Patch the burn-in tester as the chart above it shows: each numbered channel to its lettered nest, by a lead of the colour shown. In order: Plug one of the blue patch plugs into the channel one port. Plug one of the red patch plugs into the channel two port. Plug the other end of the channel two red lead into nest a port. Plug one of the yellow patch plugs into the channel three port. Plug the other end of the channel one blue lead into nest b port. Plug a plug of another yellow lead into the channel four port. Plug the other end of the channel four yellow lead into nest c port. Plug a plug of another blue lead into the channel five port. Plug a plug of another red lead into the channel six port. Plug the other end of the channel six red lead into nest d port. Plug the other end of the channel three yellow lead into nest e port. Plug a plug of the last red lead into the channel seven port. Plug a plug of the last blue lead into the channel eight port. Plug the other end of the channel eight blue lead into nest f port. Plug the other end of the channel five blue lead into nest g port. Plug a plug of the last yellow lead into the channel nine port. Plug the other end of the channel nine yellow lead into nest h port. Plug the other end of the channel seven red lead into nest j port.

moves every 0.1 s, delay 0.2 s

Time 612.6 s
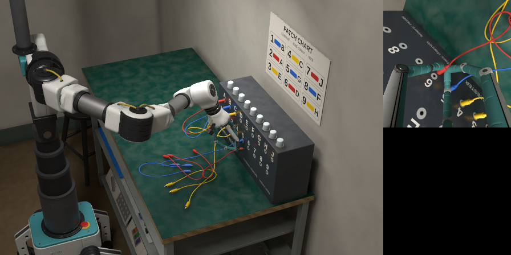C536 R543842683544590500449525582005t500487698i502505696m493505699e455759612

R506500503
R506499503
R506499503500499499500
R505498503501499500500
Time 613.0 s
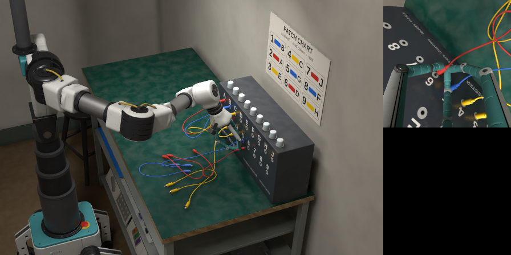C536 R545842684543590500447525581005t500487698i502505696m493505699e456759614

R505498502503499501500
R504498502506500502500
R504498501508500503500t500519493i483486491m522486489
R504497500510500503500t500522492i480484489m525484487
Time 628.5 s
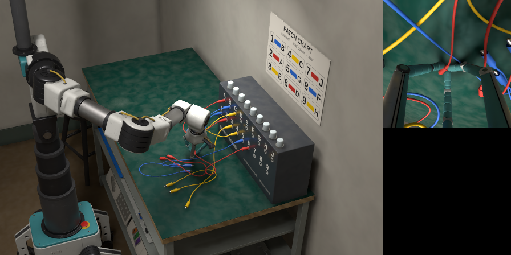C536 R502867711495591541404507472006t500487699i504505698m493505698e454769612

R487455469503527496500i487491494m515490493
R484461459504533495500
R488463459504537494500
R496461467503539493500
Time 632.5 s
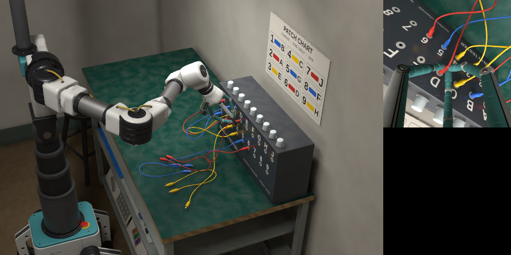C536 R541822703551584519455508589004t500488698i504505698m495506698e454761611

R505497500511500503500
R506497500511500503500
R506497500511500503500
R507497500511500503500
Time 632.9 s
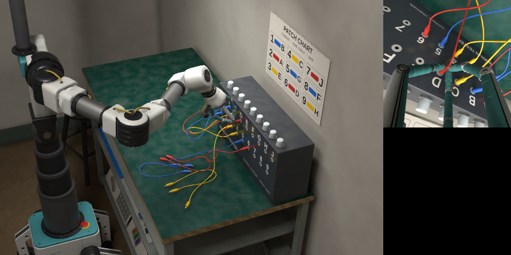C536 R541822703547584528455496589004t500489698i505506698m496506698e452761608

R507497501510500503500t500525490i471480483m524478485
R507497501510500503500
R507497501510500503500
R508497501510500502500
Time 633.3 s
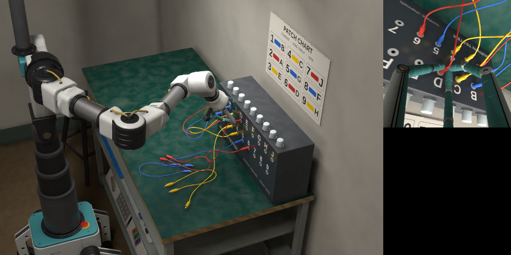C536 R541822703543582537455484588005t500489698i505506698m496507697e450762606

R508498501509500502500
R508498502507500501500t500526489m526480484
R508497502505500500500
R505497502503500500500
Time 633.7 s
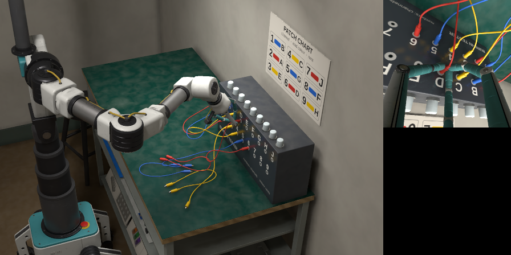C536 R542822702540580545456474586005t500489698i506506698m497507697e449762604

hold
hold
hold
R500496501t500521492i476484487m521483488
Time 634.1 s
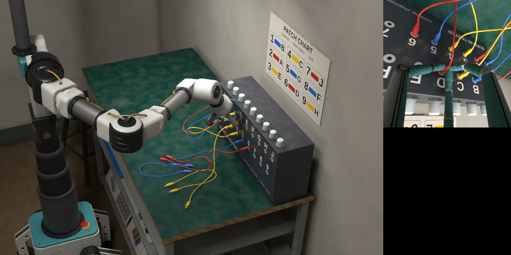C536 R543822703539579547456471585005t500489698i506506698m497507697e448762604

R497496500t500508497i490494496m508493496
Rt500499500i501500500m499500500
R497496500t500499500i501500500m499501500
Rt500499500i501501500m499501500
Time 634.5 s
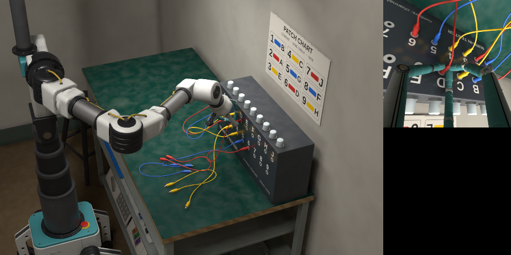C536 R542822703540578548456470585007t500488698i507507698m496507698e448762603

Rt500499500i501501500m498501500
Rt500495500i505503500m494503500
Rt500492501i508503501m490503501
Rt500494501i508502501m490502501
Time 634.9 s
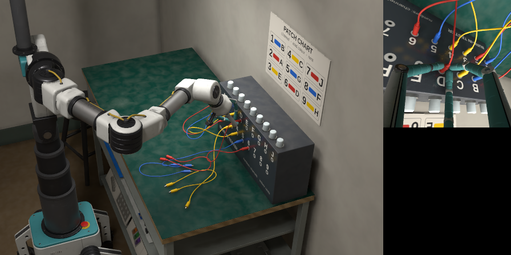C536 R542821702540578548456471585013t500485698i509508698m493509698e447762603

Rt500498501m493500501
R496494500
R492486498
R480477494499504500500
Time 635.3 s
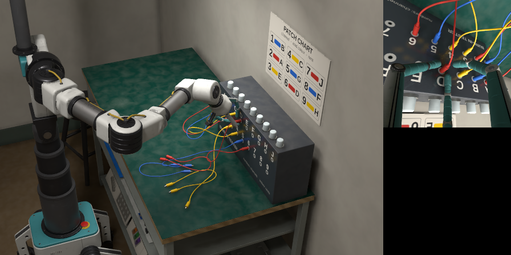C536 R542821702540578548456471585027t500479699i517510699m483510699e447762603

R463472488498510500500
R452476481496519500500
R449487476495528501500m499500501
R456501473494535502500
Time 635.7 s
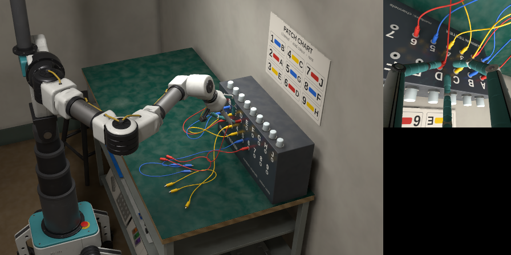C536 R534815699544579543464472589027t500480699i517510699m483510699e442761597

R467513473494539502500e496502496
R476521473494541503500
R481524474494542503500
R483526473494543504500
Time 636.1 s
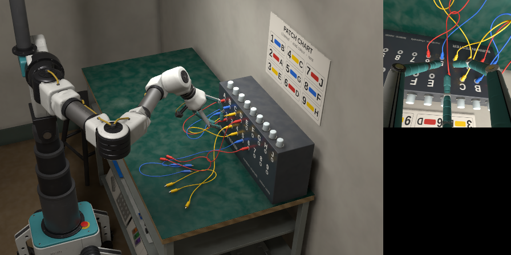C536 R523817688554582518502478597028t500480699i517510699m482510700e440761595

R483526473494543505500
R484526472495543506500
R486526472496542506500
R486527472496542507500
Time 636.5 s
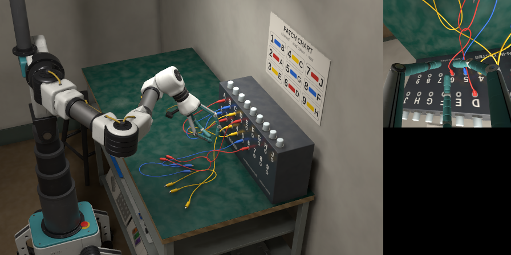C536 R518826677551585488546485587028t500480699i517510699m482510700e446764601

R487527472497542507500e515506519
R487526471498542507500
R487526470499542507500
R487527469500542507500
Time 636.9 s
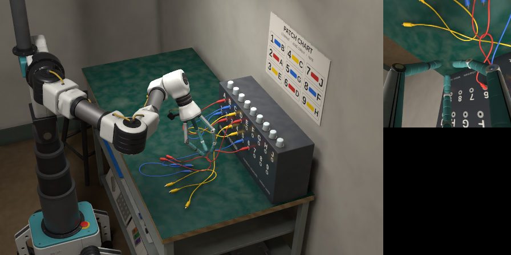C536 R513835667533588466581492558028t500480699i517510699m482510700e451766608

R487527468501542507500
R487527468501542507500
R487527467502542507500
R486530466503539507500
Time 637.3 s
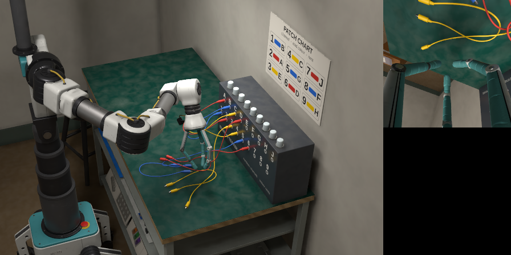C536 R507845656508590457599499516028t500480699i517510699m482510700e453769610

R485535464504535505500e489506487
R483537466503527504500
R484533472502517502500
R487525481
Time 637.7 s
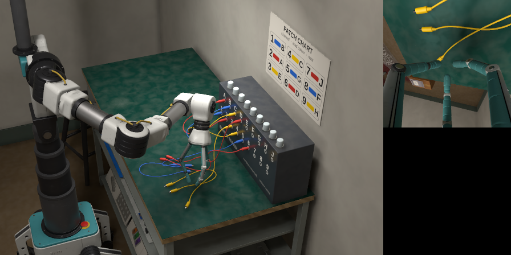C536 R501857644484591462596506474028t500480699i517510699m482510700e450771607

R492514490
hold
hold
hold
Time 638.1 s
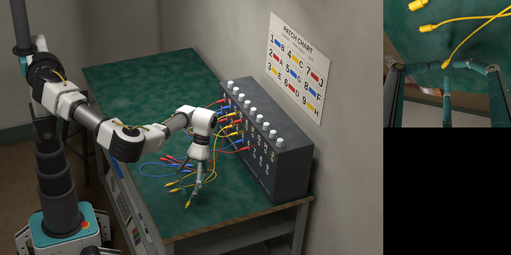C536 R498862640481591463595507469028t500480699i517510699m482510700e447773604

hold
R498507496499502500500
R498515491499505500500
R498520491
R498519494
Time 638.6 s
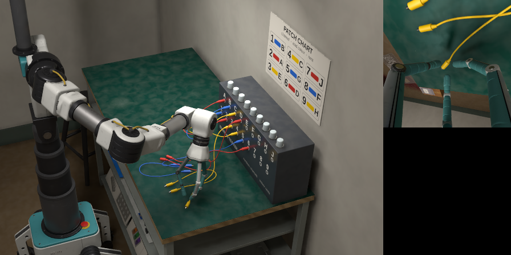C536 R498865639480591463594507467028t500480699i517510699m482510700e447773604

R498514498
R498509500
Ri505501502
R498505499i508502504
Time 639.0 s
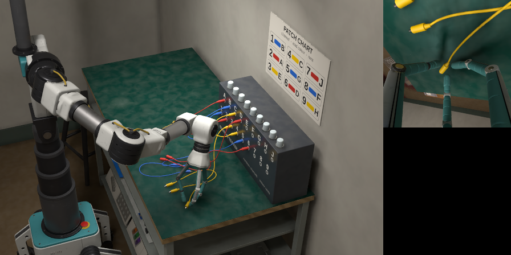C536 R498869638480591464594506465023t500480699i511508696m482510700e447775605

Ri511503505
Ri513505505
Ri515506506
Ri517507506
Rt500503500i509503505m503498500
R497505499t500505500i504501504m505497500
R497507499t500505500i503500504m505497500
